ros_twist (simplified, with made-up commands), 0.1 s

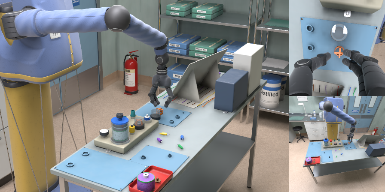R 658 222 31, 0 0 -100, -100 -5 0, 35, tips 0 -29 177, 15 28 178, -15 28 178. Base. Camera 1766 -1876 1052, -46 80 -38, 87 50 0

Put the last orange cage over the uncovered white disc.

twist: {linear: {x: -0.004, y: 0.002, z: -0.040}, angular: {x: 0.00, y: 0.00, z: 0.00}}
gripper: {position: 0.036}
thumb: {thumb_x: 0.000, thumb_y: 0.000, thumb_z: 0.000}
index: {index_x: 0.000, index_y: 0.000, index_z: 0.000}
middle: {middle_x: 0.000, middle_y: 0.000, middle_z: 0.000}
cmd_vel: {linear: {x: 0.000, y: 0.000}, angular: {z: 0.00}}
